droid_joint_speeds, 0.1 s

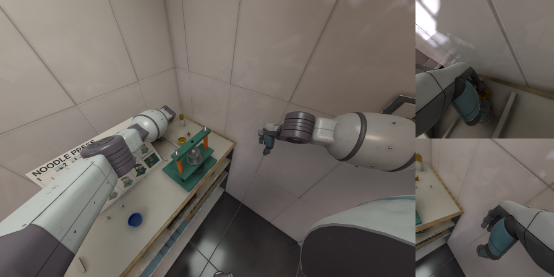R joints 19 84 -25 138 37 -77 82, 476 -399 1033, 0 0 -100, 91 -42 0, 48, tips 21 23 153, 34 92 154, 10 92 155. L joints 76 4 -82 31 37 -99 121, 844 175 836, -7 10 -99, 3 -99 -10, 16, tips 24 -32 133, 26 -84 135, 9 -54 93. Torso joints 558. Base. Head -15 46. Camera 121 -21 1539, 67 -18 -72, -26 -97 0

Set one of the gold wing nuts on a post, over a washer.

[0.00, 0.00, 0.00, 0.00, 0.00, 0.00, 0.00, 0.59, 0.000, 0.000, 0.000, 0.000, 0.000, 0.000, 0.000, 0.000, 0.000, 0.00, 0.01, 0.00, 0.02, 0.00, -0.01, 0.00, 0.92, 0.000, -0.015, 0.000, 0.005, 0.020, 0.000, 0.000, 0.000, 0.000, 0.000, 0.000, 0.000, 0.00, 0.00, 0.00]
